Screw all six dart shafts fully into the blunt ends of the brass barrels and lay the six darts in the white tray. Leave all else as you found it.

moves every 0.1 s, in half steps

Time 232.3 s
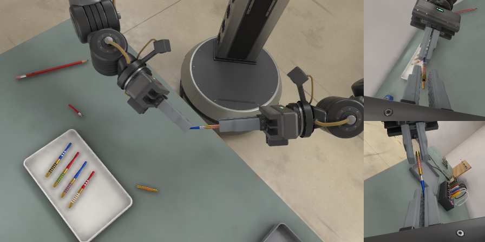C564 R521630304574514434478413456003e455598410 L535627305403525498517574565013e647614352

R500500500469508498500 L502502499620470502500
R499500498470508500500 L500500500620470502500
R500500500470508500500 L500500500622470501500
R501498502476506500500 L498498501596476499500
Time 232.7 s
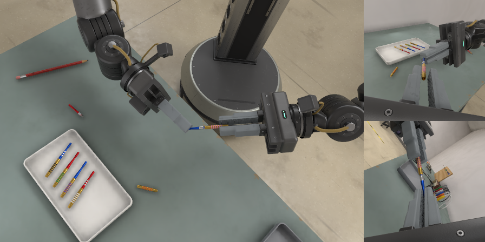C564 R521631304571500429476406476003e455603410 L535627305403525498499503600013e642617354

L500500503554488500500
hold
L503500500
L502498499497500500487
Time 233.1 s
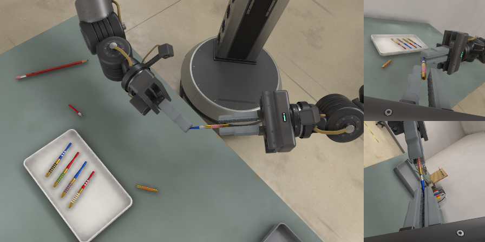C564 R521630304570498429476405479003e455605410 L535627305403525499496489599013e640617354

hold
hold
hold
hold
hold
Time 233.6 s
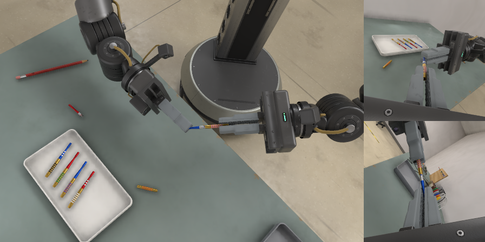C564 R521630304570498429476405479003e455605410 L535627305403525498496490599006e641617354

R500500500504498499500 L500500500476506500500
R500500500516496498500e500478497 L500500500433518499500
R502500499526494501500 L500498500398526500500
R503498500530492500500 L503496500381530500500
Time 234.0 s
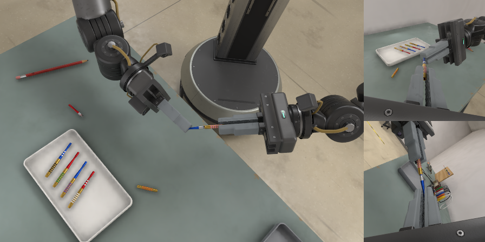C564 R520631304572504431476408470003e455601409 L534627305403525498505527596006e642616354

R503500500530492500500 L502498503380530498500
R500500500530492500500 L501498502377532498500
R500500500530492500500 L500500500379532497500
R500500500530494500500 L500500500380532498500
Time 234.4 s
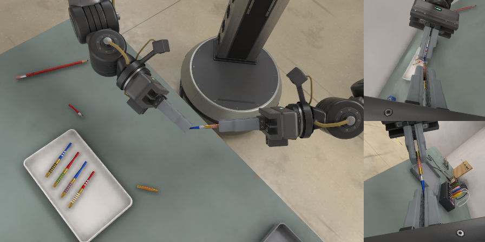C564 R521631304576518437479415451003e456597409 L534627305403525498522587544006e647613352

R502500499530494500500 L501500502380532498500
R502498499530494500500 L501500502380530498500
R500500500530492500500 L501500502380530498500
R502500499530492500500 L500500500380532498500
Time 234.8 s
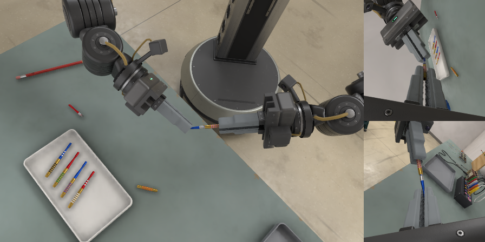C564 R521631305579530446483427434003e457592406 L535627305403525498524590463006e650609351

R502500499530494500500 L500500500380532498500
R502498499530494500500 L500498500377532498500
R501498502530494500500 L501498502380532498500
R503498500530492500500 L501498502380532498500
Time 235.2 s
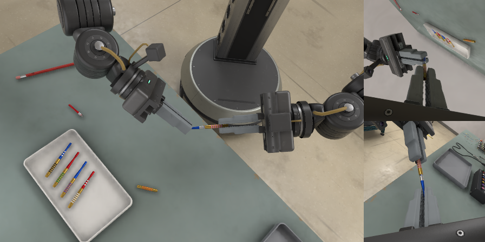C564 R521631305581541457487442420003e461588401 L535627305403525498511533406006e651604350

R503500500529492499500 L500500500380532498500
R502500499529492499500 L500500500380532498500
R500500500530492500500 L500500500378532499500
R501498502530492500500 L500500500380532498500
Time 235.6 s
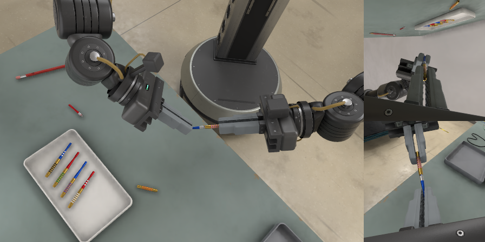C564 R521631305583548471491459409003e465585395 L534627305403525498490455411006e650598350

R503500500530494500500 L501500502380532498500
R503500500530494500500 L502500499379532497500
R500500500530492500500 L500502500380532498500
R500500500530492500500 L500500500380532498500
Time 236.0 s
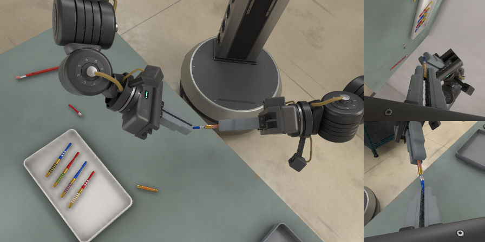C564 R521631305583553485496478402003e472582388 L535627305403525498476406475006e647594352

R500500500524494500500 L500500500403526499500
L502500499446514500500
L501500502
R501500502
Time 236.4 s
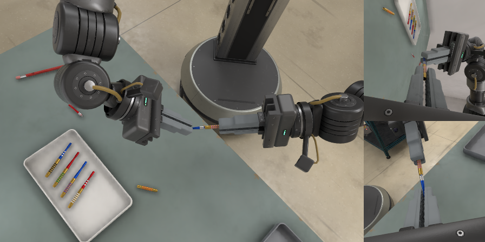C564 R521631305584554493499489401003e476582383 L535627305403525498476405520006e645593352

hold
hold
hold
L500498500500500500510
L500498500500500500507
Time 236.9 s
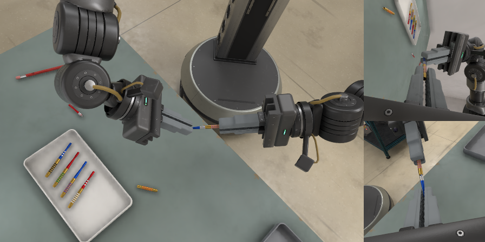C564 R521631305584554493498489401003e476582383 L535627305403525498475405520006e645593352

hold
hold
R500500500494500499500 L500500500524494500500
R500500500483504500500 L500500500567482501500
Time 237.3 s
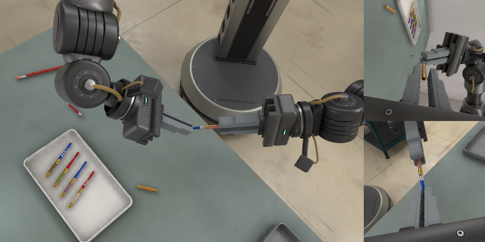C564 R521631305584554491498487401003e476582383 L535627305403525498475404510013e645593352

R500500500474506499500 L500500500604474501500
R500496500470508500500 L501500502617470501500
R500496500470508500500 L501500502622468501500
R500498500470508500500 L501500502620468502500
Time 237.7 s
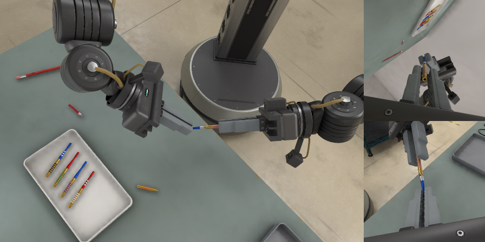C564 R521631304583551477493468405003e469583391 L535627305403525498482426435013e649596351

R500500500470508500500 L501498502622468501500
R500500500470508500500 L500500500620470502500e506520498
R500498500470508500500 L502498499620468502500
R500498500469508498500 L500500500622468501500
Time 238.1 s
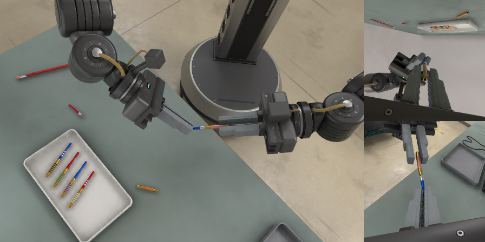C564 R521631304582545463488450414003e463586398 L535627305403525498501497400013e651600350

R500498500469508498500 L500498500620468502500
R501500502470508500500 L500500500622468501500
R500500503470508500500 L500500500620468502500
R500500500470508500500 L501498502622470501500
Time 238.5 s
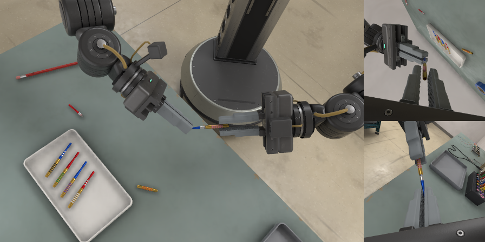C564 R521631304580537452485435425003e459590404 L535627305403525498518562424013e651605350

R500498500470508500500 L500500503620470502500
R500500500470508500500 L500498500620470502500
R498500501470508500500 L500502500620468502500
R500500500469508498500 L500500500622468501500
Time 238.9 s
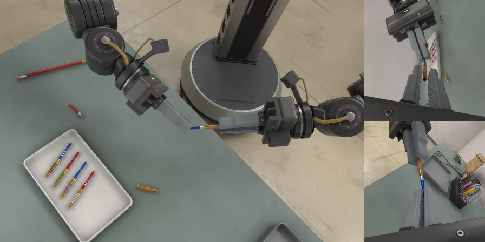C564 R521631304577524440480420443003e456595408 L535627305403525498524597508013e649611351

R500498500469508498500 L500500500620468499500
R500498500470508500500 L500498500619470500500
R501498502470508500500 L501500502620470502500
R501500502470508500500 L501500502621468503500
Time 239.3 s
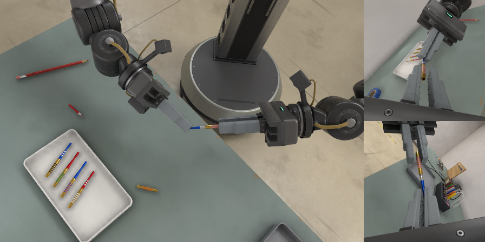C564 R521630304574512434478412459003e455600410 L535627305403525498516567572013e645615353

R500500500470508500500 L500500500622468501500
R500500500470506500500 L502500499622470501500
R500500500474506499500e505516489 L498498501596476502500
L501500502553486501500
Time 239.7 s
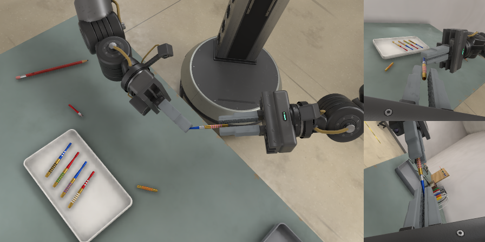C564 R521631304570498429476405479003e455604410 L534627305403525498496492600013e641617354

hold
hold
L500498500500502500487
hold
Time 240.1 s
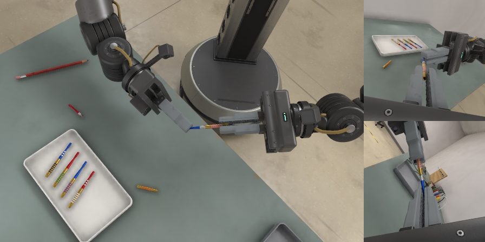C564 R521630304570497429475405480003e455604409 L535627305403525499496489599006e640617354

L500500500500500500500
hold
R503498500506498501500 L501500502476506500500
R502498499517496500500 L500500500433518499500
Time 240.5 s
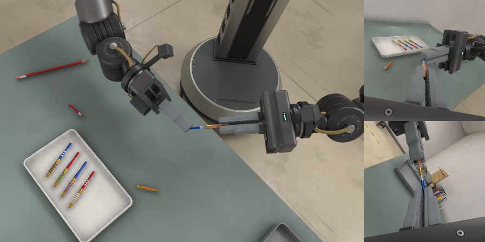C564 R521631304570498429476405479003e455604409 L535627305403525498497494600006e641617354

R502498499526494501500 L500498500396526499500
R503498500530492500500 L500498500380530498500
R503500500530492500500 L501500502379532497500
R501500502530492500500 L501500502379532497500
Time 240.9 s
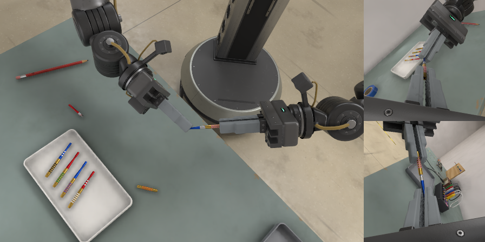C564 R521631304574513434478412458003e455599410 L535627305403525499517569570006e645615353

R500500500530492500500 L498500501380530498500
R500500500530492500500 L498500501378530499500
R503500500530494500500 L500500500380530498500
R503500500530494500500 L501500502380532498500
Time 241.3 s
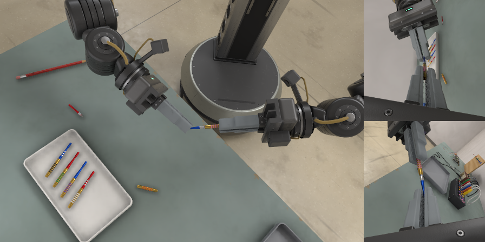C564 R521631304577526442481422440003e456595408 L535627305403525498525597494006e649612351

R503498500530492500500 L500500500379532497500
R502500499529492499500 L500500500380530498500
R502500499529492499500 L500500500380530498500
R503500500530494500500 L500500500380532498500
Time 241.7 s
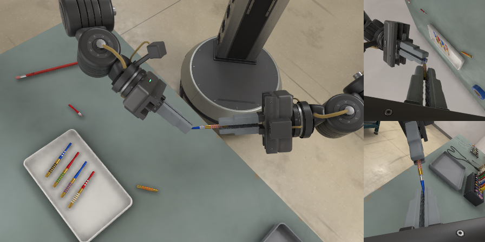C564 R521631304580537453485436425003e459591404 L535627305403525498517560422006e651607350

R503498500530494500500 L500500500380532498500
R503498500530492500500 L500498500380532498500
R503500500529492499500 L500500500380530498500
R502500499530492500500 L500500500380532498500
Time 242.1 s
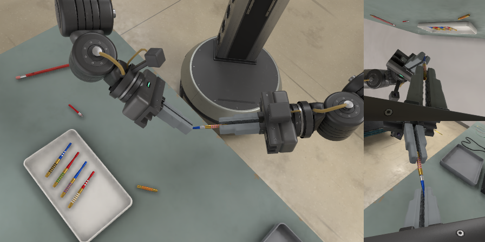C564 R521631305582545464489450414003e463587399 L535627305403525498500493400006e651601350

R501500502530492500500 L500500500380532498500e486468505
R501498502530492500500 L498500501380532498500
R503498500529492499500 L500500500380532498500
R502500499529492499500 L500500500380532498500
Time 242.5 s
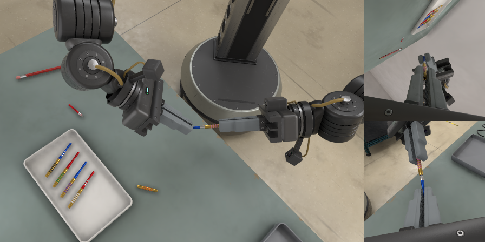C564 R521631305583551477494469405003e468583392 L535627305403525498482424438006e648596351

R502502499530492500500 L500502500380530498500
R501500502530492500500 L500502500377532498500
R501500502524494500500 L500500500404526498500
L500500500447514499500
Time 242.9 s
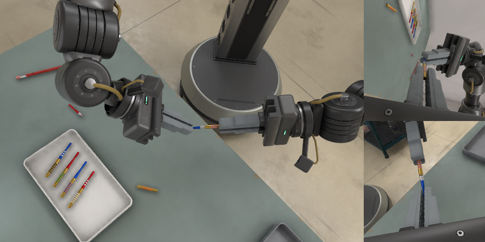C564 R521631305584554492498487401003e476581384 L535627305403525498475404513006e645592352

hold
hold
hold
L500500500500500500510
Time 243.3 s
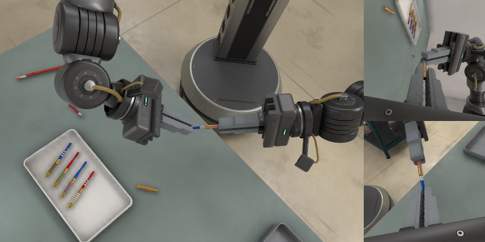C564 R521631305584554493499489401003e476582383 L535627305403525498475405520006e644592353

L500500500500500500507
hold
hold
L501498502507498500500
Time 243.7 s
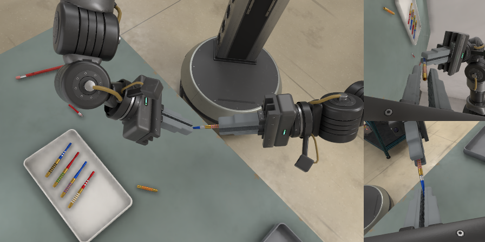C564 R521631305584554493499489401003e476582383 L535627305403525498475405520013e644593353

R502498499490502500500 L500498500544488500500
R502498499480506500500 L500498500587478501500
R500498500473508500500 L500500500616470503500
R498498501472508498500 L501500502622468501500
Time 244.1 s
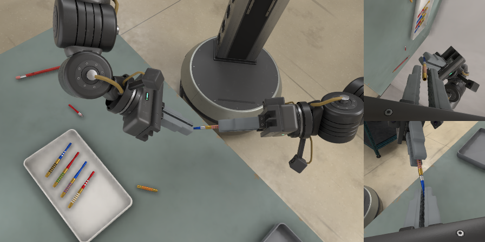C564 R521631305583553483495476403003e472582387 L534627305403525498478411461013e647594352

R498498501472506498500 L501498502620468502500
R500500500473508500500 L503498500620470502500
R500500500473508500500 L501500502621470503500
R501498502473508500500 L500500500620468502500
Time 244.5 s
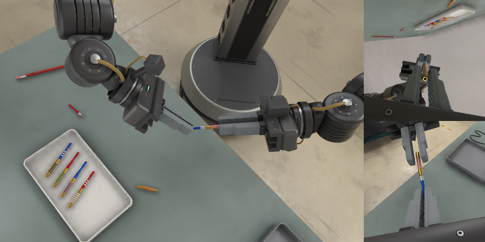C564 R521631304582548470491459409003e466585395 L535627305403525499493467406013e650599350

R501500502472506498500 L500500500622468501500
R500498500472506498500 L500498500622468501500
R500500500472508498500 L500500500620470502500
R500500500473508500500 L500500500620468502500
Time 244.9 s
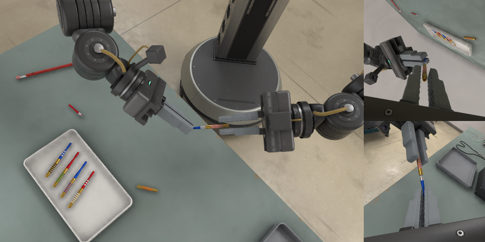C564 R521631304581541457486443419003e461588401 L535627305403525498513546412013e651604350

R500500500473508500500 L500500500619470500500
R500498500473506500500 L501498502622470501500
R500498500472508498500 L500498500620470502500
R500500500472508498500 L500500500622468501500
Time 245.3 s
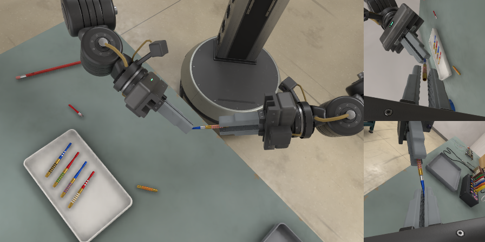C564 R521631304579531447482429432003e458592405 L535627305403525498524594477013e650610351

R500500500472508498500 L500500500619470500500
R500500500473506500500e492516513 L500500500619470500500
R500498500473506500500 L501500502620470502500
R501498502472506498500 L500500500622468501500
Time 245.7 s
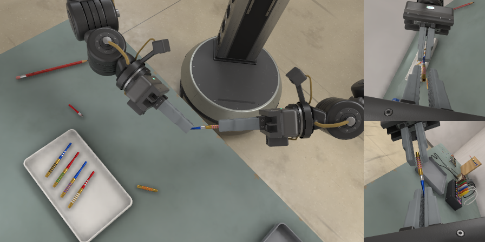C564 R521630304576522439480419445003e456596408 L534627305403525499521586547013e646614352

R500500503472508498500 L502500499622468501500
R500500500472508498500 L498498501619470500500
R500500500473508500500 L501500502620470502500
R500500500473508500500 L501500502622468501500
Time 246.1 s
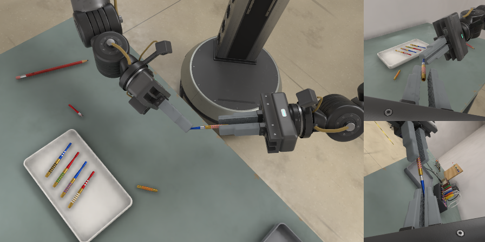C564 R521630304573508432477409465003e455601410 L535627305403525498502514599013e642617354

R500498500473508500500 L502500499622468501500
R500498500473506500500 L498498501613472502500
R500500500482504499500 L500500500577482501500
R500500500492502499500
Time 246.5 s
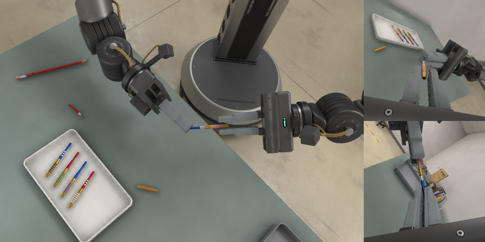C564 R521630304570497429476405479003e455605410 L535627305403525499486452587013e638618355

L502498499
R503498500 L501498502500500500487
hold
hold
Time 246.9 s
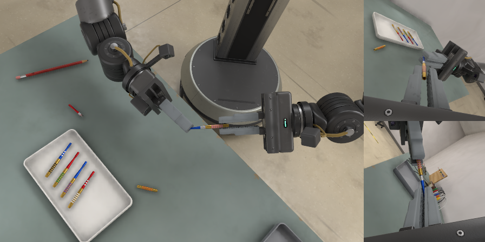C564 R521630304570497429475405480003e455605409 L535627305403525499486451586006e638617355

hold
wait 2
R500500500503500500500 L501498502491502501500
R500500500510498500500 L500500500454512501500
R500500500520494500500 L500500500413522499500
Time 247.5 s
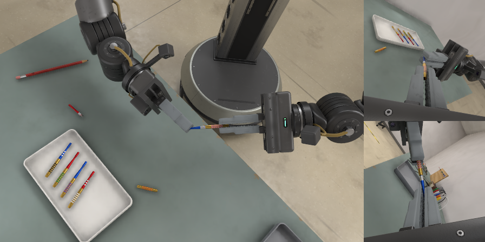C564 R521630304571499429476406477003e455605410 L535627305403525499488460591005e638618355

R501500502526494501500 L500498500386528499500
R501500502528494502500 L501498502380530498500e531492488
R501500502527494500500 L501498502380532498500
R502500499527492500500 L501498502379532497500
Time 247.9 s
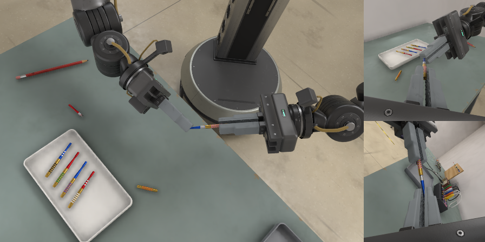C564 R521630304574512434478411460003e455600410 L535627305403525498508536593006e643616353

R502500499527492500500e506474488 L500500500380530498500
R500500500528494502500 L500500500378530499500
R502500499528494502500 L501500502380532498500
R503500500527494500500 L501498502379532497500
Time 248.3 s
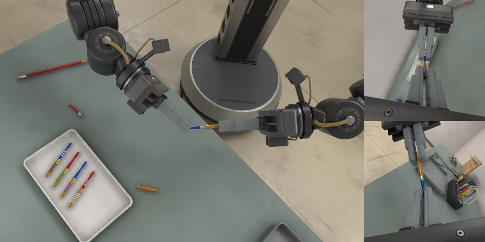C564 R521631305577524441481420443003e456595408 L535627305403525498523591534006e648613352

R502500499527494500500 L501498502380532498500
R500500500527494500500 L500500500381532500500
R502498499528494502500 L500500500378532499500
R502500499527494500500 L501500502380530498500
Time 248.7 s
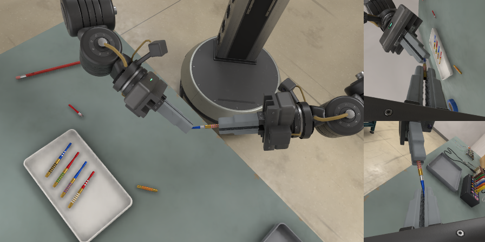C564 R521631305579534450484432428003e458591405 L534627305403525499523586454006e650608351

R502498499527494500500 L501498502378530499500
R500500500527494500500 L501500502380532498500
R500498500527494500500 L500500500379532497500
R500500500527494500500 L500500500380532498500
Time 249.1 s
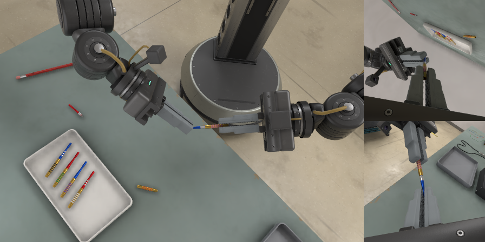C564 R521631305581543461488447416003e462588400 L534627305403525498508524403006e651603350

R502498499527492500500 L502500499378532499500
R502498499527492500500 L502500499380532498500
R503498500527494500500 L502500499380532498500
R501498502529494499500 L501500502380532498500
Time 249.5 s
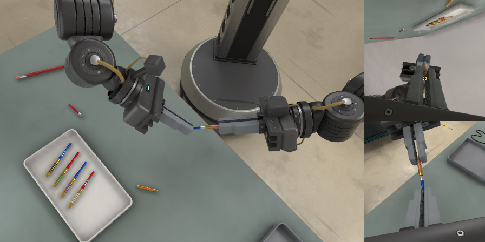C564 R521631304583550474492463407003e467584393 L535627305403525498488446417006e650598351

R501498502529494499500 L501500502380532498500
R500500500526492498500 L500500500380530498500
R500500500527492500500 L502502499380532498500
R501500502524492500500 L500500500387530498500
